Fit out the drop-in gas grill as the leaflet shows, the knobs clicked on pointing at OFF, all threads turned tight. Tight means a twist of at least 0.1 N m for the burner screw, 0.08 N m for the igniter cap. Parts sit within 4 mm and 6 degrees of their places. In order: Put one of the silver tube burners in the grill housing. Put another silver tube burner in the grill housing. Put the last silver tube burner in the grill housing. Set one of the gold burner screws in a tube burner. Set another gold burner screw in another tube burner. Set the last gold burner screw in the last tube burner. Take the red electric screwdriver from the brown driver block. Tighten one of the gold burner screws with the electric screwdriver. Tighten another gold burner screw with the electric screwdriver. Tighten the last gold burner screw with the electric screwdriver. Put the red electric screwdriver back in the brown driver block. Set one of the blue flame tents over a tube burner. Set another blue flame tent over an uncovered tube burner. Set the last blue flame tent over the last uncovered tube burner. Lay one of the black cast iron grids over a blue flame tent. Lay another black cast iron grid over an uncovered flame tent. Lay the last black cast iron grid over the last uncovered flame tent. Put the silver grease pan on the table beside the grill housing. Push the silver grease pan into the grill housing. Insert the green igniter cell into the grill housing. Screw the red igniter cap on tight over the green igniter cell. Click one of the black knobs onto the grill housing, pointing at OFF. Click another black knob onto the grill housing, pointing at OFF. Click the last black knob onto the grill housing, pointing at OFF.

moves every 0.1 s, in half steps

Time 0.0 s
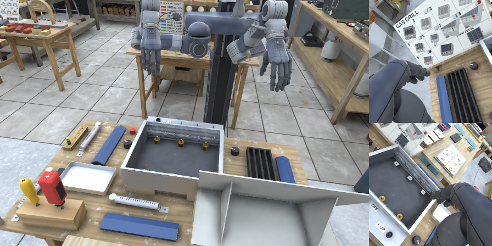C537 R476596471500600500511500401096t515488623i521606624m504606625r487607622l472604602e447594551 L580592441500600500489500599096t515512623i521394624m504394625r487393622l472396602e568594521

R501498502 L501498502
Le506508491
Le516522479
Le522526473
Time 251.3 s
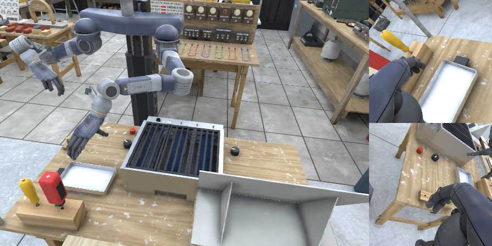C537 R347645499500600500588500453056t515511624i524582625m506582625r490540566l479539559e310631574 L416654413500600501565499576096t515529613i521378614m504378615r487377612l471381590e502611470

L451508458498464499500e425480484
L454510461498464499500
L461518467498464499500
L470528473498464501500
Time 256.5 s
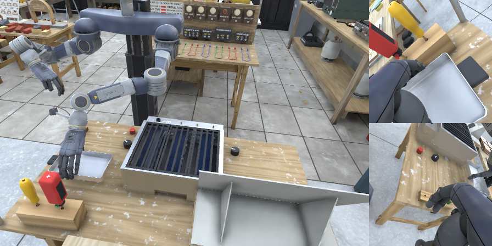C537 R347645499500600500588500453056t515511624i524582625m506582625r490540566l479539559e310631574 L402666401500600500515500599096t517518620i521385619m504388623r487388619l473397603e475609468

L503472503
hold
hold
hold
hold
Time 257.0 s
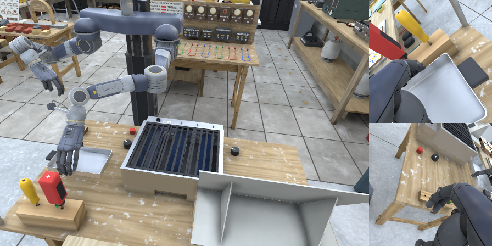C537 R347645499500600500588500453056t515511624i524582625m506582625r490540566l479539559e310631574 L402660401500600500515500599096t516519619i521385619m504388623r487388619l473397603e475608467

R503496503 L501496502t495488503i500514505m501511502r501507502l498497498
R503486503e499488496 L502486501e496488501
R502470501e499470496 L502468501e496470501
R502456501e499456498 L503454503e498458499
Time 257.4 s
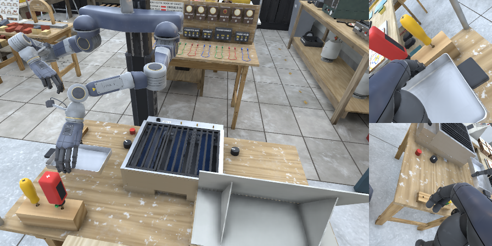C537 R347640499500600500588500453056t515511624i524582625m506582625r490540566l479539559e310627574 L402656401500600500515500599096t515519619i521386619m504388623r488388619l472397603e475605467

R503450503e497452497 L503448503e498454499
R503450503e497456495 L503448503e496458501
R501458502e499460496 L501456502e496460501
R501472502e502470501 L501472502e496468501
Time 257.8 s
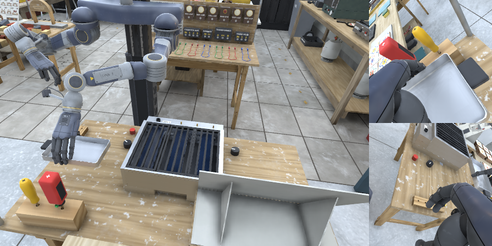C537 R347631499500600500588500453056t515511624i524582625m506582625r490540566l479539559e310617574 L402647401500600500515500599096t515519619i521386620m504388623r488388619l472397603e475595467

Le498488501
Lt497488503r500508503l499497498
hold
R502498501
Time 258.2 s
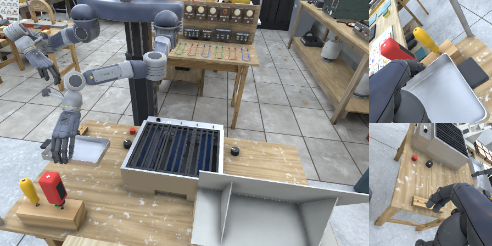C537 R347630499500600500588500453056t515511624i524582625m506582625r490540566l479539559e310616574 L402646401500600500515500599096t515519619i521386620m504388623r487388620l472397603e475593468

Lr501510503
B500501501
B498503508
B496507519
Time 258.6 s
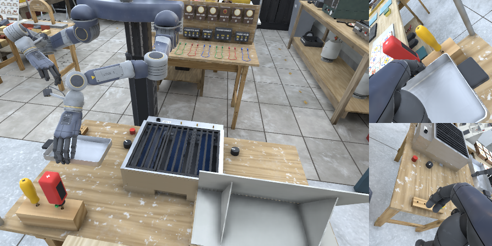C537 R349630498501600500589500455056t515511624i524582625m506582625r490540566l479539559e311615573 L406646401501600500513500599096t516519619i521386620m504388623r488389620l472397603e477593468

B493512532
B491516543
B489519552
B487522560
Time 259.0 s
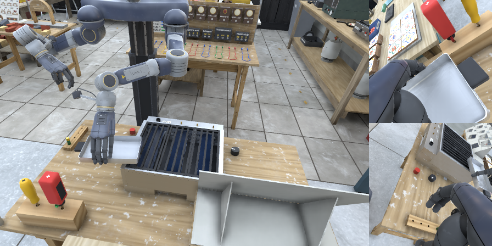C537 R368630490500600500595500468056t515511624i524582625m506582625r490540566l479539559e318615561 L438646402500600500499500600096t516519619i521386620m504388623r488389620l472397603e497593477

B485524567
B484526572
B483527574
B483527575
